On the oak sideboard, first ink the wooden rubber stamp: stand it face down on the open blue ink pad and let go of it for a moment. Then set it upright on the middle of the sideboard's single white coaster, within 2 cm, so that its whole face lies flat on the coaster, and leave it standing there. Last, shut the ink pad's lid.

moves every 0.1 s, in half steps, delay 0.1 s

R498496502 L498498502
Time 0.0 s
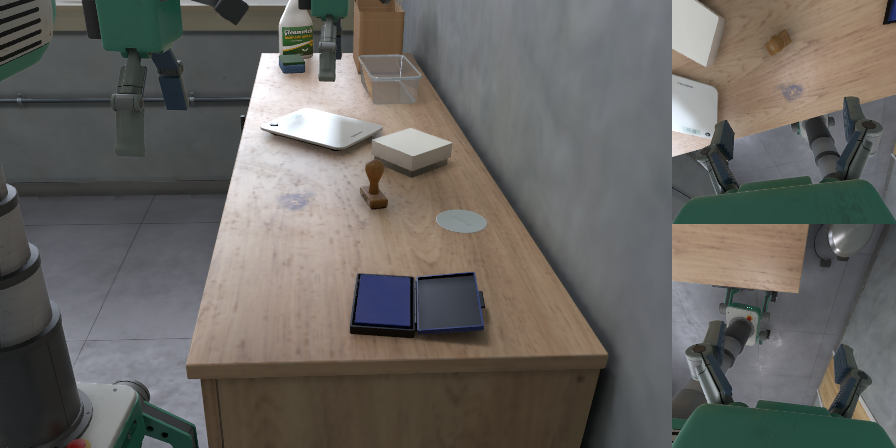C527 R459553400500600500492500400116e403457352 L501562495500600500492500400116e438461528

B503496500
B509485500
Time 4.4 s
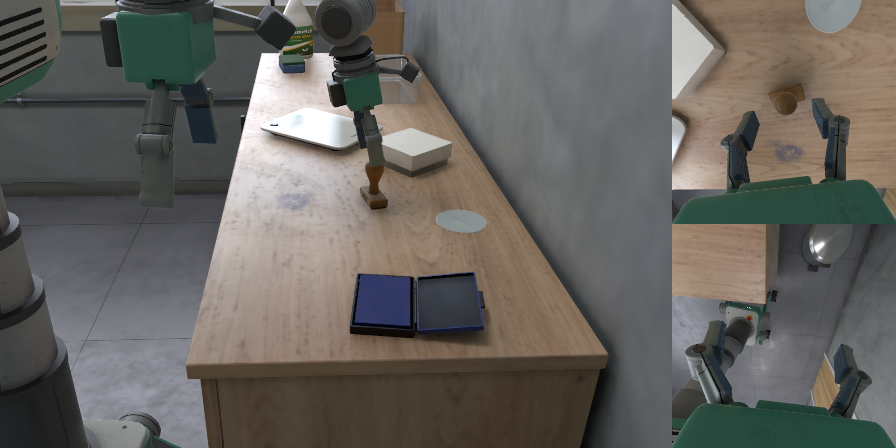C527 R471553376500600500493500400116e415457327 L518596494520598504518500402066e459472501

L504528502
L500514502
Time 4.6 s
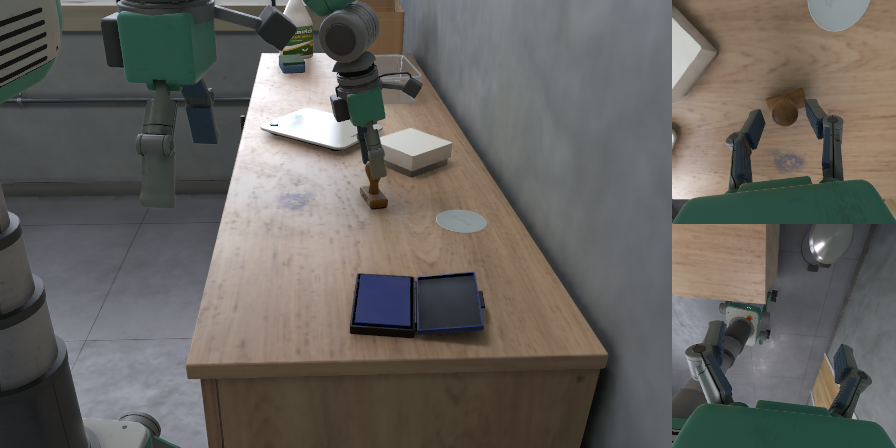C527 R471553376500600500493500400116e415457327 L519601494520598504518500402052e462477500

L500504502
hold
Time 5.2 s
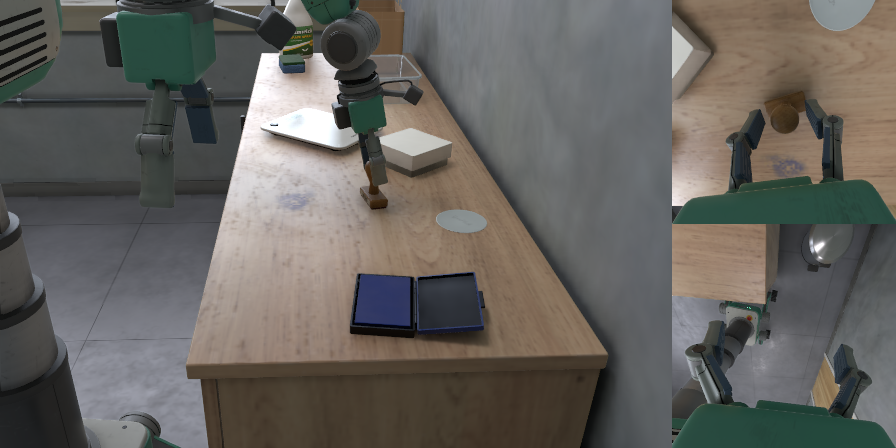C527 R471553376500600500493500400116e415457327 L519603494520598503519499402052e463478501

hold
L498498502500500500460
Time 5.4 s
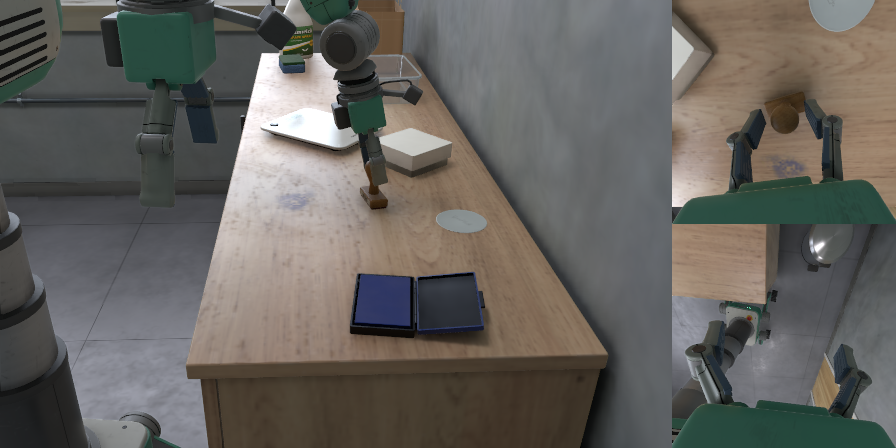C527 R471553376500600500493500400116e415457327 L520603494521598504518500402043e463478500

L498498502500500500490
L498498502500500500490
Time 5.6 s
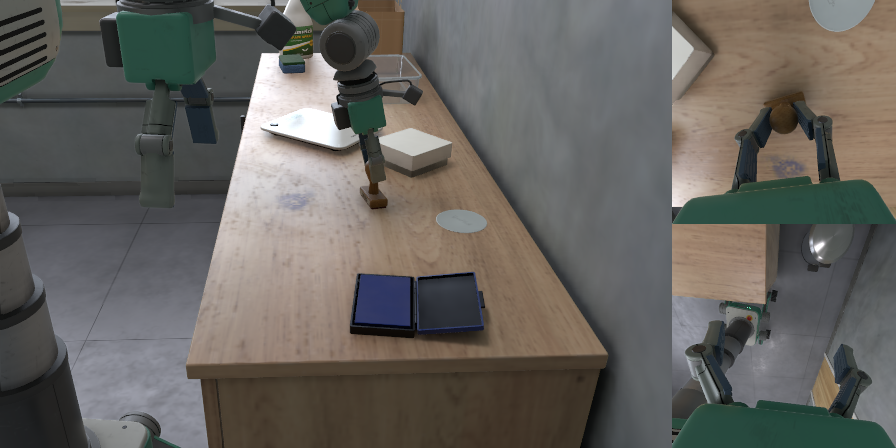C527 R471553376500600500493500400116e415457327 L520603494521598504518500402026e463478500

L498498502500500500490
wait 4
L496478502
L498458500
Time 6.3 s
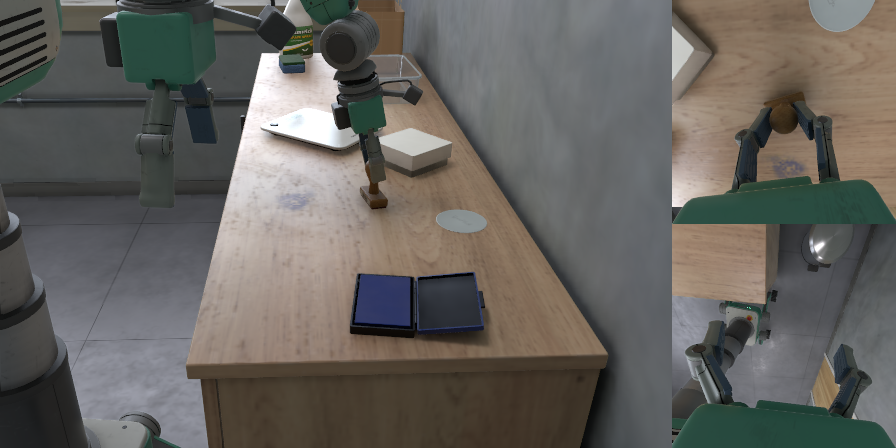C527 R471553376500600500493500400116e415457327 L519603494521598504518500402026e462477500

L499436486500502500500
L498430466500504500500
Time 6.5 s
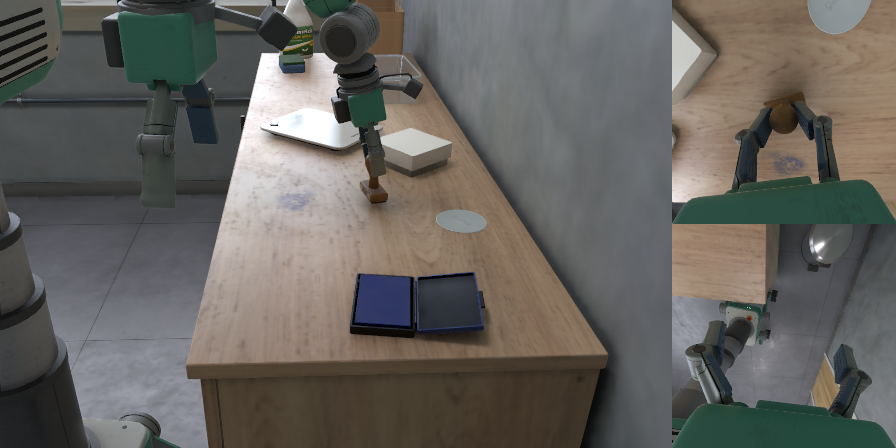C527 R471553376500600500493500400116e415457327 L520599494521598504518500402026e461475500

L497446432500510500500
L497472402500514500500
